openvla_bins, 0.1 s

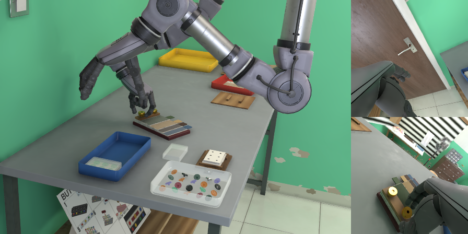R -123 -20 1665, -6 94 35, 94 17 -30, 35, tips 15 22 124, 23 72 125, 5 72 126, -11 40 66, -27 37 59. L -129 -51 990, -6 93 35, 100 6 3, 96, tips 15 12 123, 26 -105 124, 5 -106 125, -16 -106 122, -40 -102 103. Base. Camera 626, 6 -93 -35

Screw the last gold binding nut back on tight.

129 129 129 129 127 129 74 128 130 128 128 126 128 128 126 128 128 128 128 128 128 128 128 128 128 128 128 128 255 128 128 128 128 128 128 128 128 128 128 128 128 128 128 128 128 128 128
